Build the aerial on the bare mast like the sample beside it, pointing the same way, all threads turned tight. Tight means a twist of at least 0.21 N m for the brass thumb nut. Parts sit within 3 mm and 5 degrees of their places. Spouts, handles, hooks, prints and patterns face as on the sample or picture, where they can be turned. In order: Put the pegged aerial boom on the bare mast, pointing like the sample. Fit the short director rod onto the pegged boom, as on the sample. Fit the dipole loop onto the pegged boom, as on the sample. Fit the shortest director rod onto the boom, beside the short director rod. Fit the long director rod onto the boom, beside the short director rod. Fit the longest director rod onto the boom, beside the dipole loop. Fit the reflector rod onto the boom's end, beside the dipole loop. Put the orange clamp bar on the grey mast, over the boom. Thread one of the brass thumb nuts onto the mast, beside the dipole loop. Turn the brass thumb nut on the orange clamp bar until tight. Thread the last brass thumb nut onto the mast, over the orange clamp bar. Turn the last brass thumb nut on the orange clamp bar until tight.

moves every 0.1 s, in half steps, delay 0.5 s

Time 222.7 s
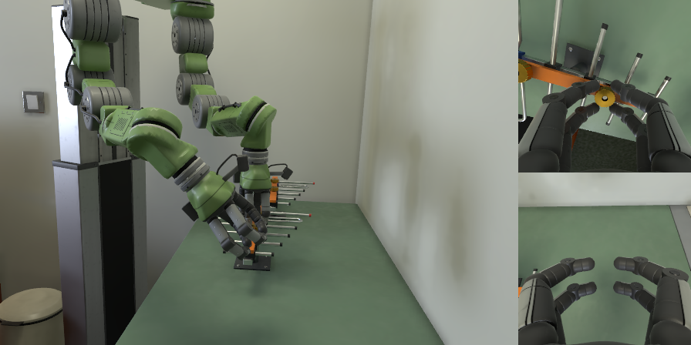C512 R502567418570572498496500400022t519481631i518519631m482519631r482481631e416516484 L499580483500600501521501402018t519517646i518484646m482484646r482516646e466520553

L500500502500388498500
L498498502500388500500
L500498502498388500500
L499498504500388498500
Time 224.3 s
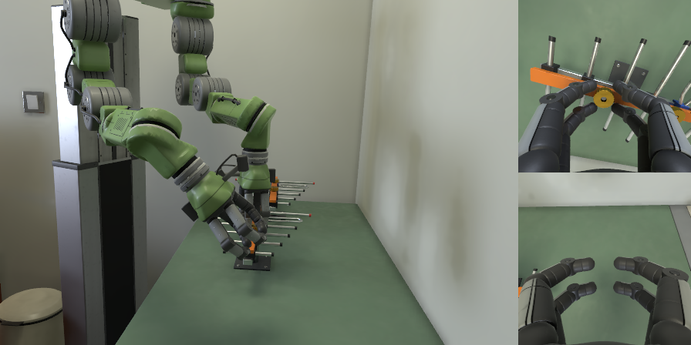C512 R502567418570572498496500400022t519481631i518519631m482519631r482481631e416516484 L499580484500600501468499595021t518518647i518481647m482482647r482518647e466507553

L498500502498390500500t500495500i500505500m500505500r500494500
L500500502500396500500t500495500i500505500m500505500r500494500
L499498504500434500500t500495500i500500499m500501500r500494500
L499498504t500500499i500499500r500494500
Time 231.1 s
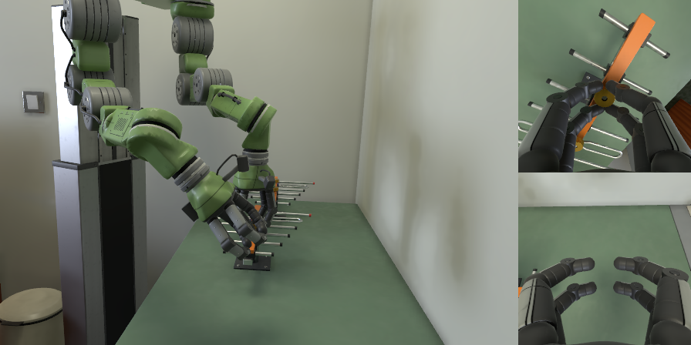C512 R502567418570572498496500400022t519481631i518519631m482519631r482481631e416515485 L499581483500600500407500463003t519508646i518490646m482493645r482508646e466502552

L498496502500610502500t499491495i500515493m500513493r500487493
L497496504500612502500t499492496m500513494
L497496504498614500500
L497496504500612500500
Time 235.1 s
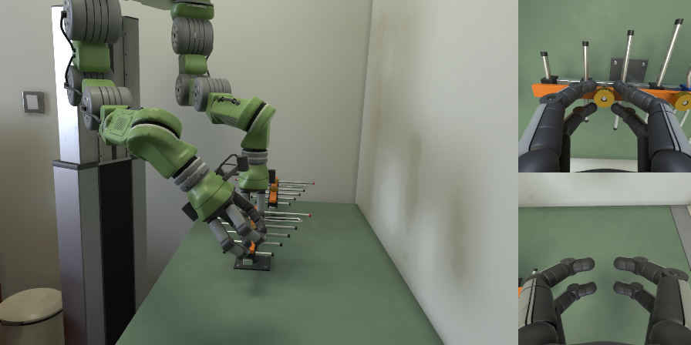C512 R502567418570572498496500400022t519481631i518519631m482519631r482481631e416515484 L499580483500600501492499600021t518519647i518482647m482482647r482518647e466508552

L498498502500390500500t500494500i500505500m500506500r500495500
L497498504500390500500t500494500i500505500m500506500r500495500
L500498502498398500500t500494500i500505500m500506500r500495500
L499498504498434500500t500499500i500502500m500506500r500495500
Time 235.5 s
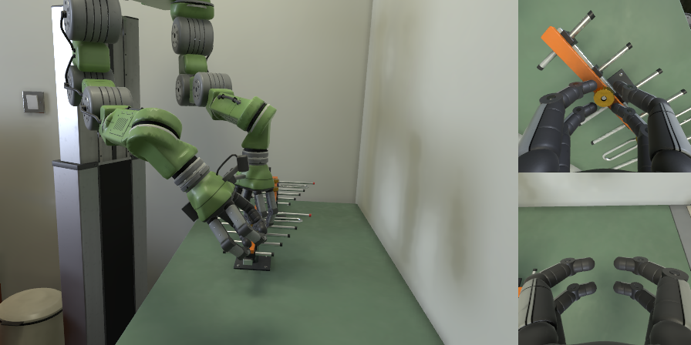C512 R502567418570572498496500400022t519481631i518519631m482519631r482481631e416515484 L499580483500600500421500562021t518518647i518482647m482482647r482518647e466504552

L499498504500476500500t500501499i500499500m500501499r500494500
Lr500494499
Lt500494498i500505498m500507497r500495497
Lt500490497i500512496m500514495r500491495
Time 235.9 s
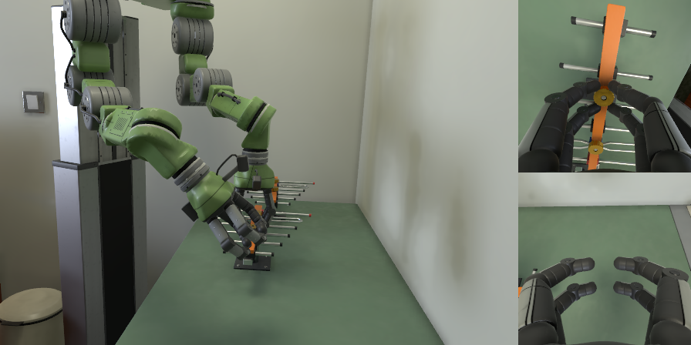C512 R502567418570572498496500400022t519481631i518519631m482519631r482481631e416515484 L499580483500600501401500485008t518511647i518487647m482488647r482512647e466501551

Lt500490497i500514495m500515495r500490495
L499498504m500513495
Li500512495r500490495
Lt499491496r500489495
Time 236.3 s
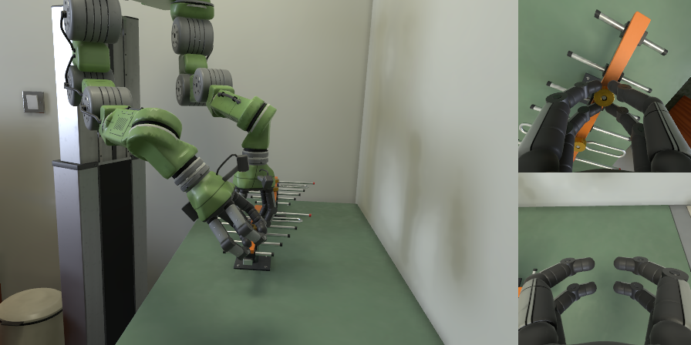C512 R502567418570572498496500400022t519481631i518519631m482519631r482481631e416515484 L499580483500600500406500466007t519511647i518488647m482488647r482509648e466501551

hold
Li500513494m500512494
Lm500513494r500489495
L497498504500522500500t499490496r500488495
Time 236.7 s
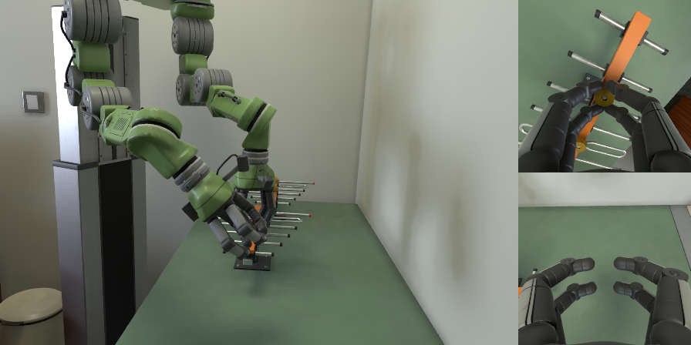C512 R502567418570572498496500400022t519481631i518519631m482519631r482481631e416515484 L499580483500600500406500466001t519508647i518491646m482492647r482507646e466501552

L497498504500560500500i500514493r500488494
L499498504500586500500t499490495m500514493r500487493
L499498504500596500500t499490495i500515493m500516492r500485493
L499496504500598500500r500485493
L497496504500598500500
L497496504500596500500
L497496504500596500500
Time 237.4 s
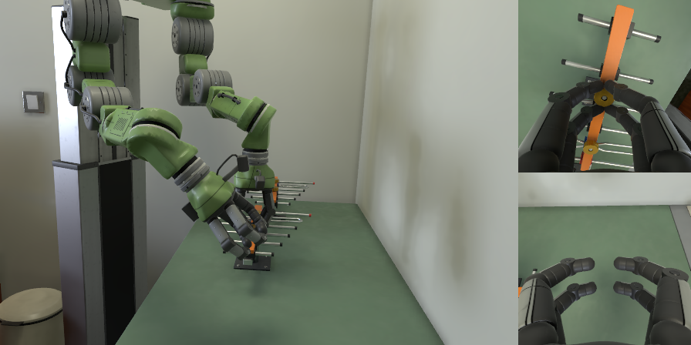C512 R502567418570572498496500400022t519481631i518519631m482519631r482481631e416515484 L499580483500600500400500503000t519507646i518491646m482493646r482507646e466503552

L497496504500598500500
L497496504500598502500
L497496504500598502500
L497496504500596500500
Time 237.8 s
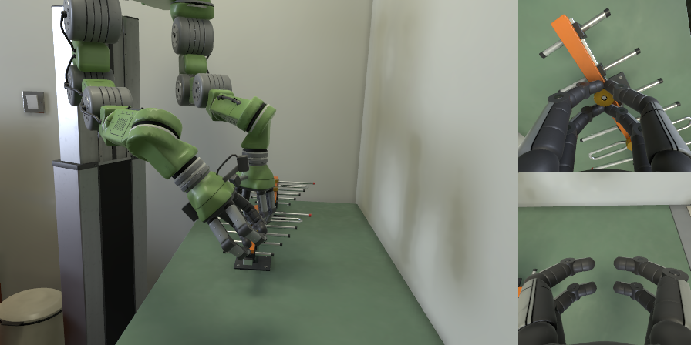C512 R502567418570572498496500400022t519481631i518519631m482519631r482481631e416515484 L499580483500600501427500569000t519506646i518491646m482493646r482507646e466506552

L497496504500588500500
L497496504500574500500
L495496503500564500500
L495496505500558500500
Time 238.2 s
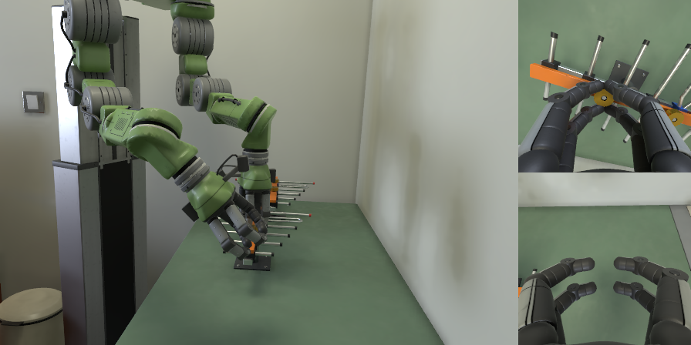C512 R502567418570572498496500400022t519481631i518519631m482519631r482481631e416515485 L499580483500600500492500600000t519506646i518491646m482493646r482507646e466508553

L497496506500550500500
L497496506500534500500
L495496505500524500500
L495496505500520500500
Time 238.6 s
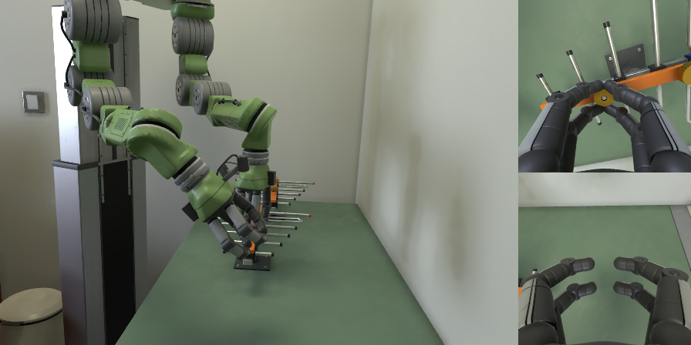C512 R502567418570572498496500400022t519481631i518519631m482519631r482481631e416515485 L499581483500600500547500588000t519506646i518491646m482493646r482507646e466510553

L497496506500518500500
L497496506500518500500
L497496506500528500500
L497496506500544500500
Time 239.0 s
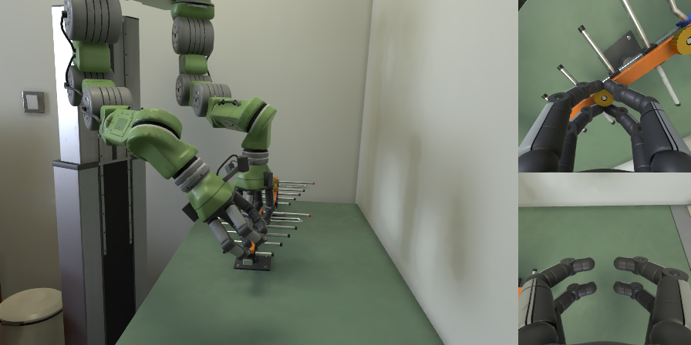C512 R502567418570572498496500400022t519481631i518519631m482519631r482481631e416515485 L499581483500600500569500573000t519506646i518491646m482493646r482507646e466511553

L497496506500546500500
L497496506500534500500
L497496506500524500500
L497496506500520500500
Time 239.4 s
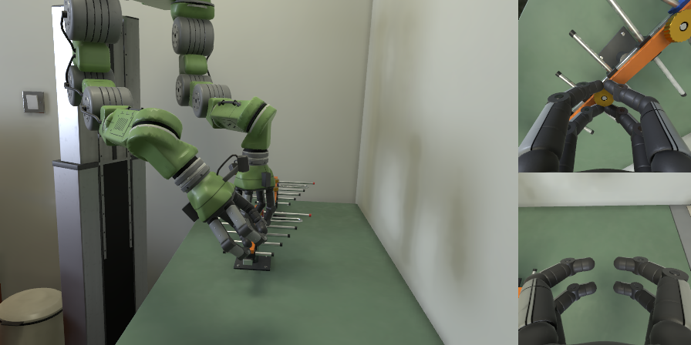C512 R502567418570572498496500400022t519481631i518519631m482519631r482481631e416515485 L499581483500600500579500561000t519506646i518491646m482493646r482507646e466512553

L497496506500518500500
L497496506500518500500
L497496506500528500500
L497496506500544500500
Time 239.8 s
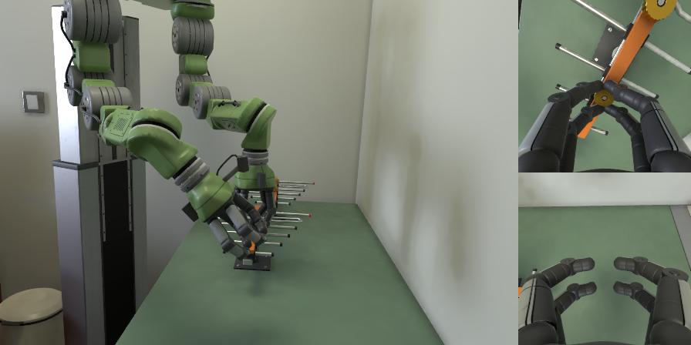C512 R502567418570572498496500400022t519481631i518519631m482519631r482481631e416515485 L499581483500600500593500536000t519506646i518491646m482494646r482507646e466513553

L497496506500554500500
L497496506500558500500
L499496506500560500500
L499496506500560500500
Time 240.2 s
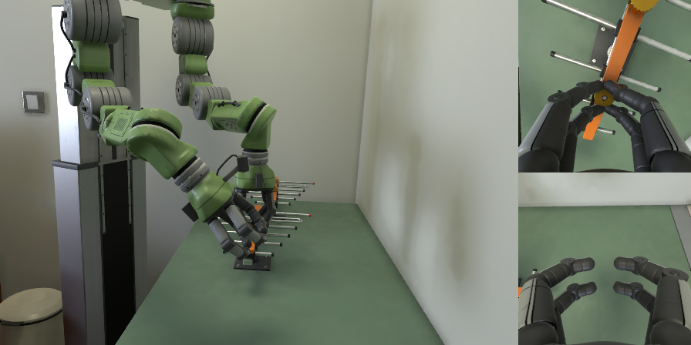C512 R502567418570572498496500400022t519481631i518519631m482519631r482481631e416515485 L499581483500600500598500521000t519506646i518491646m482494646r482507646e466514553

L501494506500550500500t498491496i500516493m500511494r500485493
L501494506500534500500
L501494506500524500500
L501496506500520500500
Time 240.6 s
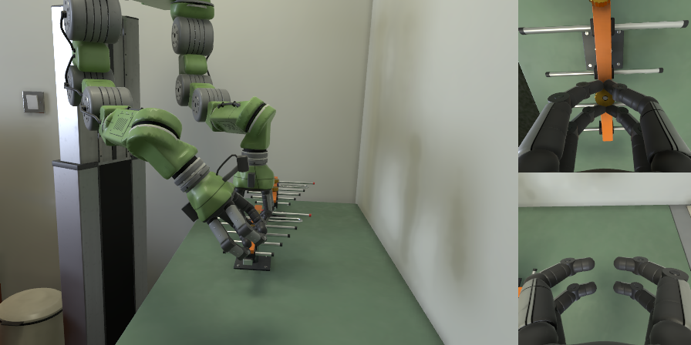C512 R502567418570572498496500400022t519481631i518519631m482519631r482481631e416515485 L499581483500600500598500482000t520505645i518491646m482497645r482506646e465515553

L501496506500520500500i500518492m500510495r500484492
L501496506500520500500
L501496506500530498500
L501496504500544498500
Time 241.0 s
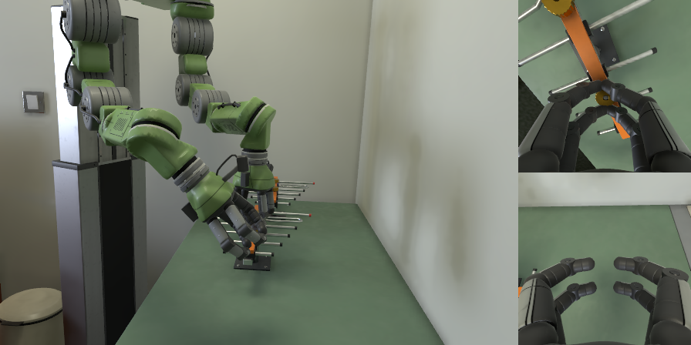C512 R502567418570572498496500400022t519481631i518519631m482519631r482481631e416515485 L499580483500600500586500450000t521502645i518490646m482500644r482506646e465516553

L503496505500556500500
L503498505500560500500
L503498505500560500500
L503498505500562500500
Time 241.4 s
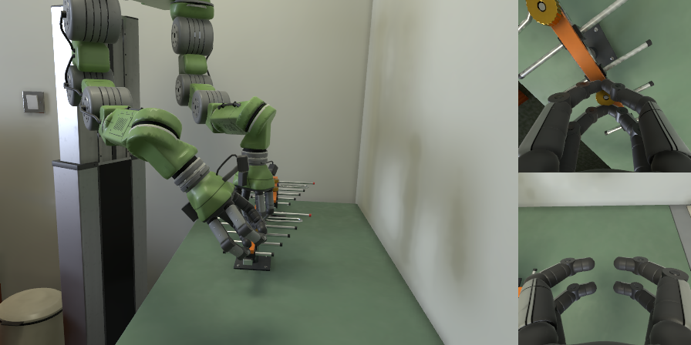C512 R502567418570572498496500400022t519481631i518519631m482519631r482481631e416515485 L499580483500600500579500439000t521502645i518490646m482501644r482508646e466517553

L501500504500548500500
Lt498498499i500519491r500477490
hold
hold
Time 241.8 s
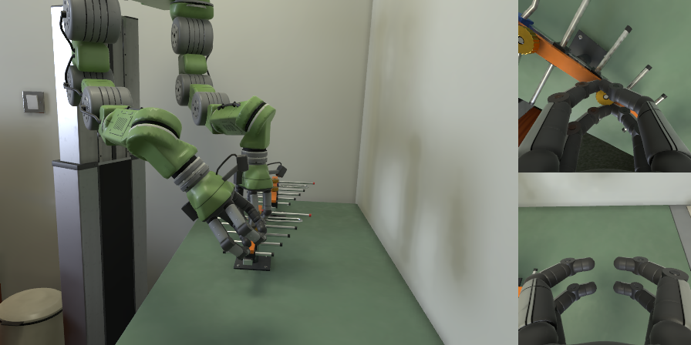C512 R502567418570572498496500400022t519481631i518519631m482519631r482481631e416515485 L499580483500600500549500413000t521497643i518491647m482504642r482511648e466518553

L499504504502456498500
L499504504502408500500
L499504504500388500500
L501506504500386500500
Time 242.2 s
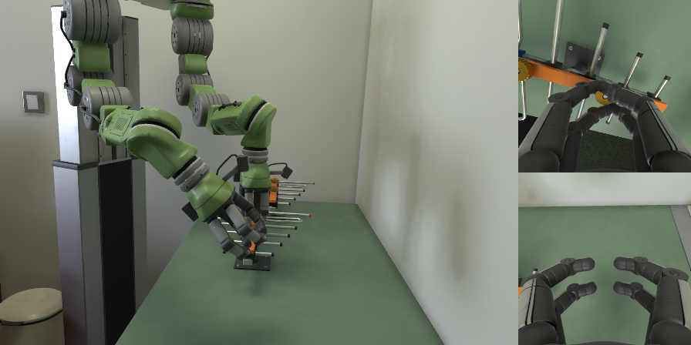C512 R502567418570572498496500400022t519481631i518519631m482519631r482481631e416515484 L499580483500600500524500403000t520497642i518489648m482504642r482513648e466519553

L501506504500386498500
L501508504502384500500
L501508506502384500500
L501508506500384500500
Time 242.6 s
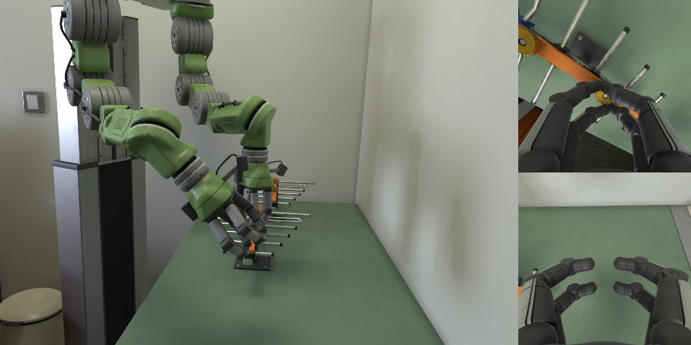C512 R502567418570571498496500400022t519481631i518519631m482519631r482481631e416515484 L499579483500600500569500428000t520499643i518493647m482500643r482509648e466516553

L499508506500384500500
L499508506502384500500
L499508508502384500500
L499508508502392500500
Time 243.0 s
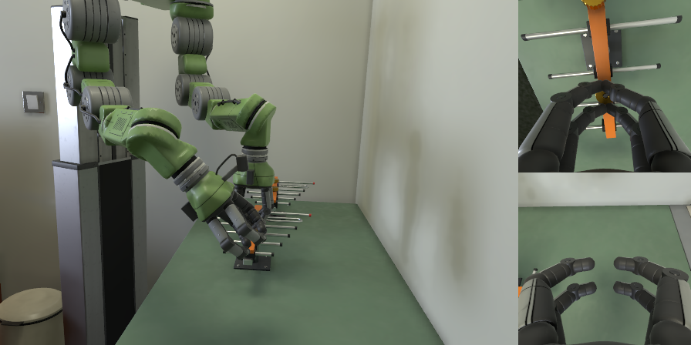C512 R502567418570571498496500400022t519481631i518519631m482519631r482481631e416515484 L499579483500600500600500491000t520501644i518492647m482497644r482507647e466514553

L499508508502432500500
hold
L497508508500494500500
hold
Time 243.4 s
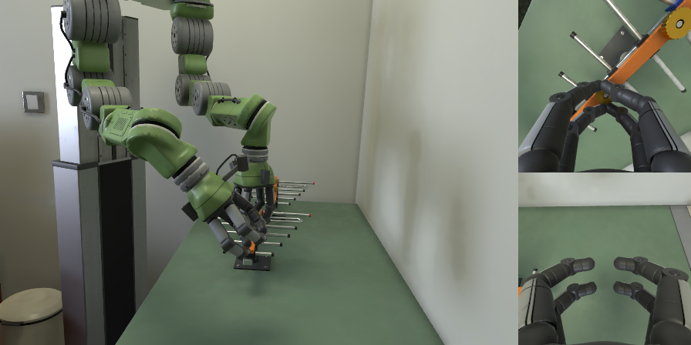C512 R502567418570572498496500400022t519481631i518519631m482519631r482481631e416515484 L499579483500600500573500568000t520501644i518491647m482497644r482508647e466511553

hold
L497508508502522500500
L497508508502546500500
L497508508502558500500
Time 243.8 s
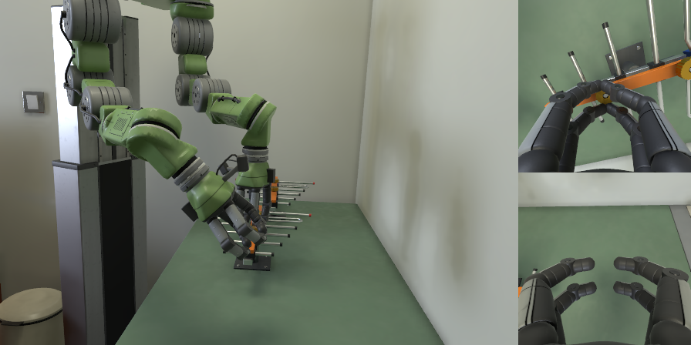C512 R502567418570572498496500400022t519481631i518519631m482519631r482481631e416515484 L499579483500600500541500591000t520501644i518491647m482497644r482508647e466508553

L499508508502560500500
L499508508502558500500
L499508508502558500500
L499508508502560500500
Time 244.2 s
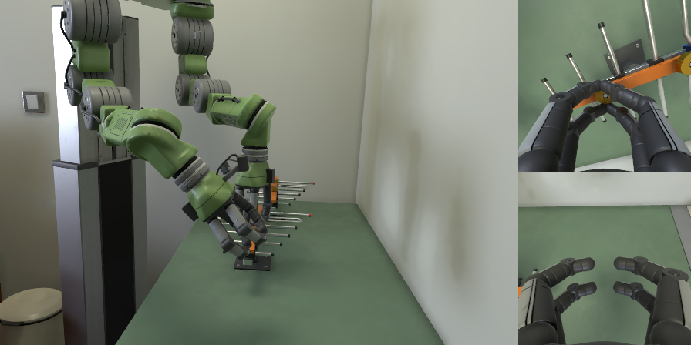C512 R502567418570572498496500400022t519481631i518519631m482519631r482481631e416515484 L499579483500600500551500586000t520500643i518491647m482498644r482508647e466509553

L499508508502560500500
L499508508502558500500
L501508508502558500500
L501508508502560500500
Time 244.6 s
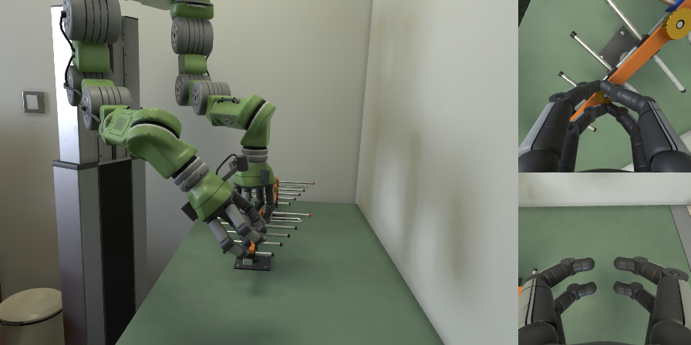C512 R502567418570571498496500400022t519481631i518519631m482519631r482481631e416515484 L499579483500600500583500556000t520500643i518491647m482498644r482508647e466510553

L501508508500560500500
L499508506500558502500
L499508506502558500500
L499506506502560500500
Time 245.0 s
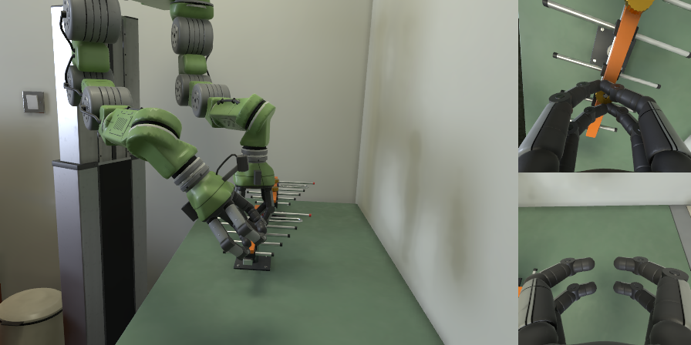C512 R502567418570572498496500400022t519481631i518519631m482519631r482481631e416515484 L499579483500600500599500515000t520500643i518490647m482499644r482508647e466512553

L499506506502560500500
L501506506500558500500
L499506506500556500500
L499506506500536500500
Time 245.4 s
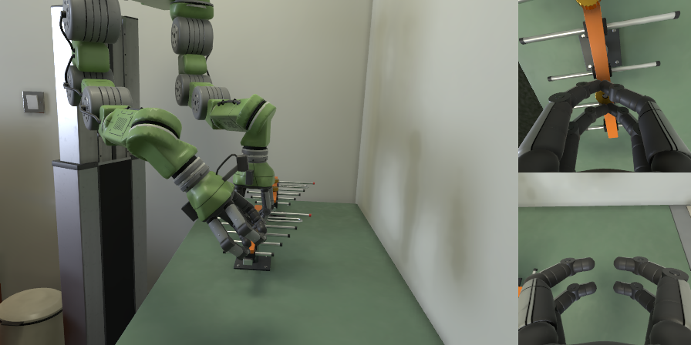C512 R502567418570572498496500400022t519481631i518519631m482519631r482481631e416515484 L499579483500600500594500466000t520500643i518490647m482500643r482509648e466514553

hold
hold
Re502490498 L501498506m500508496e503488496
L501490506t499505501i500511494m500499499r500487493
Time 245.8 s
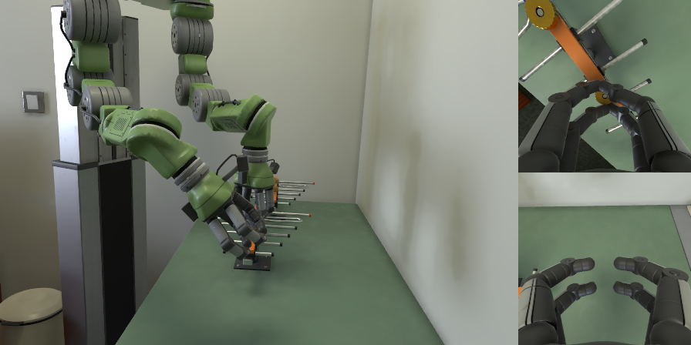C512 R502567418570572498496500400022t519481631i518519631m482519631r482481631e416515484 L499579483500600500575500433000t520498643i518489647m482501643r482510648e466515553

L501478504t499519503i500495498m500483503r500504497
L501470504t499524503i500484499m500473503r500516498
L499472504500500500500t499523503i500482501m500475503r500518500
L497480504
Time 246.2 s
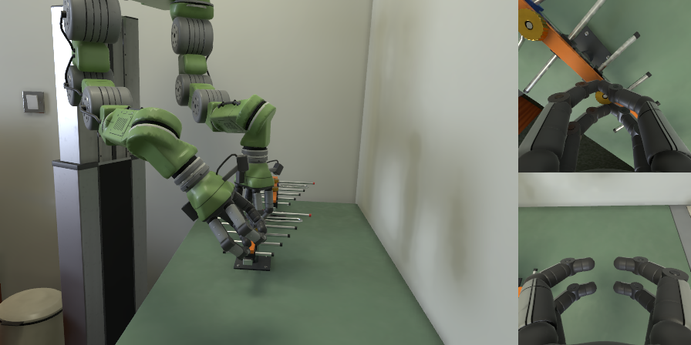C512 R502567418570572498496500400022t519481631i518519631m482519631r482481631e416515484 L499579483500600500567500426000t520498643i518489647m482502643r482511648e466515553

hold
L500496502m500498500
hold
Li500499500
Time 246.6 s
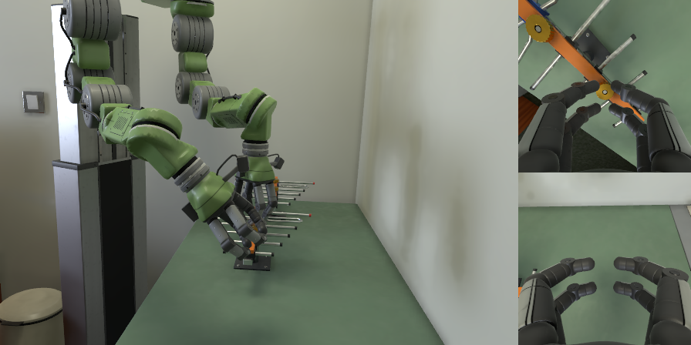C512 R502567418570572498496500400022t519481631i518519631m482519631r482481631e416514484 L499575484500600500567500426029t519522646i518478646m482479646r482522646e466513554

Lm500499500
Lt500507502i500493502m500493502r500507502
Lt500520504i500478504m500478504r500522504
Lt500534502i500464502m500464502r500536502
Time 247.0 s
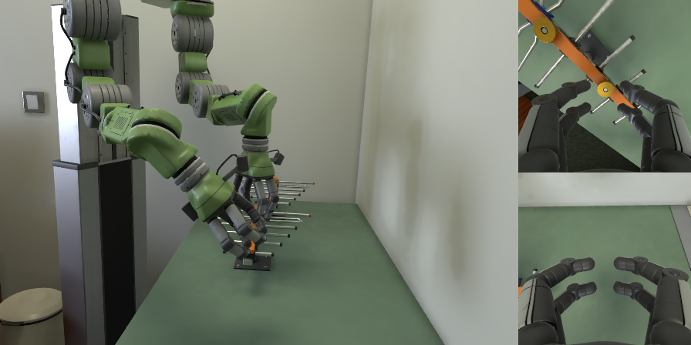C512 R502567418570572498496500400022t519481631i518519631m482519631r482481631e416514484 L499573484500600500567500426039t519528647i518473647m482472647r482528646e466512553

Lt500536498i500463498m500463498r500537498
Li500475496m500475496r500525496
Lt500512497
hold
hold
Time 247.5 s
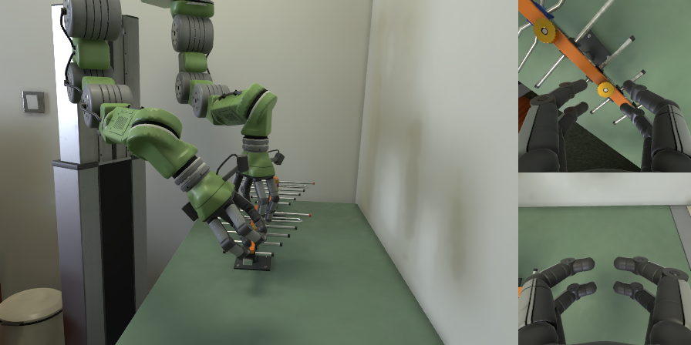C512 R502567418570572498496500400022t519481631i518519631m482519631r482481631e416514484 L499573484500600500567500426057t519537649i518464649m482464649r482536649e466512553

L498498502500498500500t500495500i500502500m500502500r500498500
L498498502498496500500t500488500i500508500m500508500r500492500
L500500502498492500500t500489500i500511500m500511500r500488500
L499500504500486500500t500491499i500510499m500510499r500489499
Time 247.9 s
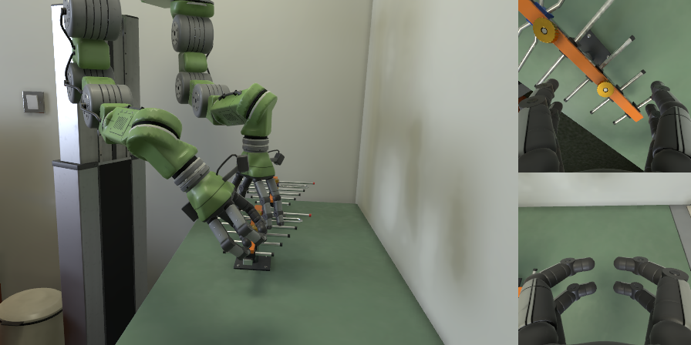C512 R502567418570572498496500400022t519481631i518519631m482519631r482481631e416514484 L499573484500600500567500426126t519573648i518428647m482427647r482572647e466512553

L499500504500482500500t500494499i500510499m500510499r500489499
L500500502500478500500t500495499i500510499m500510499r500489499
L500500502500472500500t500495500i500511500m500511500r500488500
L500500502500470500500t500494500i500512499m500512500r500487497
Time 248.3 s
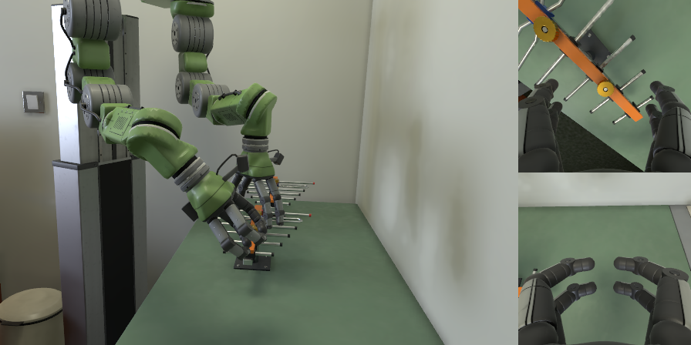C512 R502567418570572498496500400022t519481631i518519631m482519631r482481631e416514484 L499573483500600500568500427121t519568647i518430647m482430647r482570647e466512553

L499500504500468500500t500493500i500512495m500513495r500487492
L499500504500468500500t500492500i500513490m500512491r500487487
L498500502498468500500t500492499i500513486m500512485r500488488
L498500502498468498500t500491495i500511489m500511489r500489492
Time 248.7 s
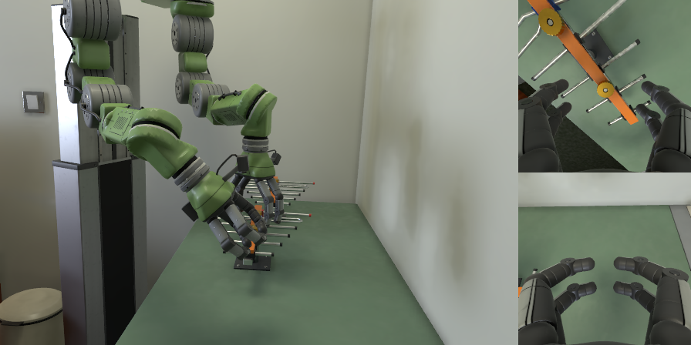C512 R502567418570572498496500400022t519481631i518519631m482519631r482481631e416514484 L499574484500600500577500436097t519557646i518444647m482444647r482554646e466512553

L500502502500468500500t500491491i500510494m500510494r500490497
L499502504500468500500t500491488i500509498m500510498r500494499
L499500504500468500500t500489489i500505500m500506499r500495500
L500500502500470500500t500490493i500505500m500505499r500497500
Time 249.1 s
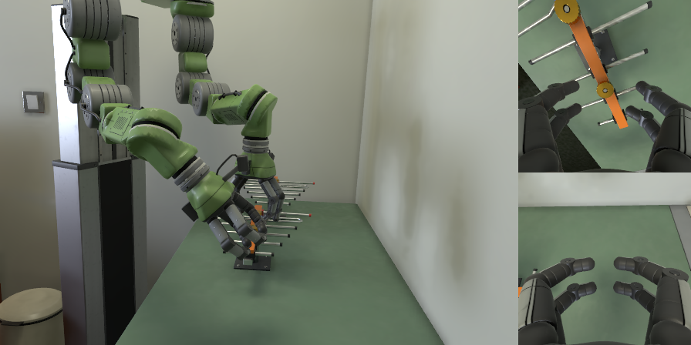C512 R502567418570572498496500400022t519481631i518519631m482519631r482481631e416514484 L499574484500600500591500459068t519547646i518463639m482463640r482535636e466511553

L500500502500470500500t500492497m500503500
L500502502500468500500t500493499i500502500
L500500502500468500500t500497499i500502499m500501499r500498499
L500500502500468500500t500496499i500505498m500505498r500494498
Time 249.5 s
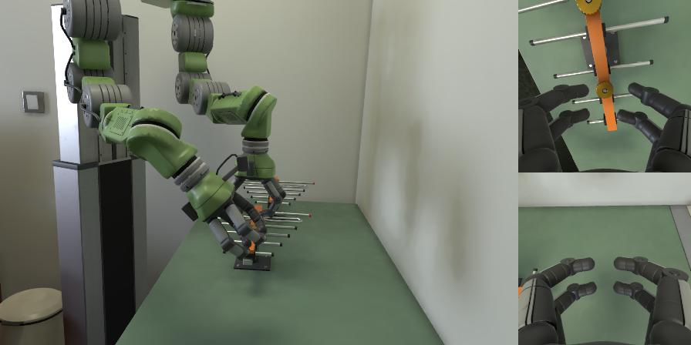C512 R502567418570572498496500400022t519481631i518519631m482519631r482481631e416514484 L499574483500600500598500479046t519536637i518474631m482474631r482524631e466510553

L497500504498468500500t500500501i500501500m500501500r500499500
L497500504498468500500t500498500i500503499m500503499r500497499
L499500504500468500500t500499501i500497501m500498501r500503501
L500500502500468500500
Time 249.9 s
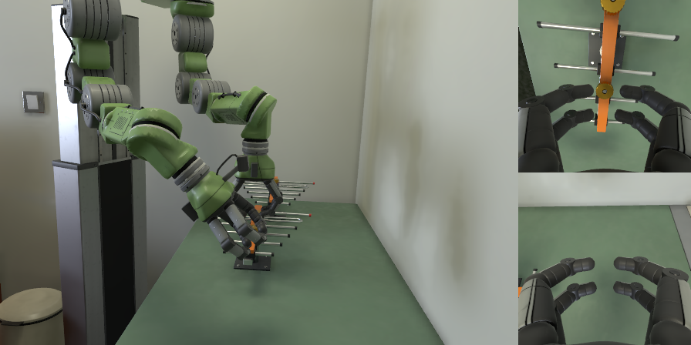C512 R502567418570572498496500400022t519481631i518519631m482519631r482481631e416514484 L499575483500600500600500503030t519524631i518479631m482479631r482522631e466509553

L500502502500468500500
L500502502500468500500
L500500502500470500500
L498500502500470500500
